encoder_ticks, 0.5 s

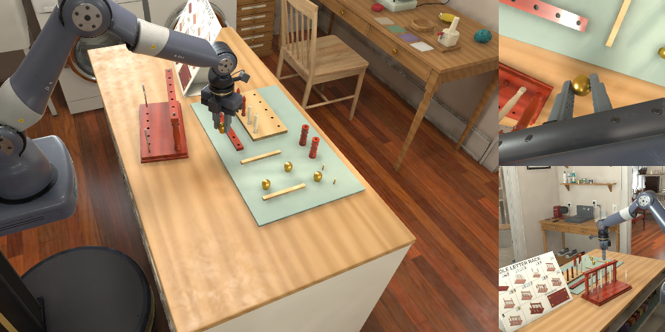R joints 2 49 66 -1 65 -37, 610 -22 140, 0 -1 -100, 58 -81 1, 25. Torso joints 575. Base. Camera 288 -871 891, 31 63 -71, 91 -40 4
2072,2606,2794,2041,2787,1623,25,575,0,0,2048

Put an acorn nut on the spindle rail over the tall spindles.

1934,2549,2832,2046,2808,1514,0,575,0,0,2048
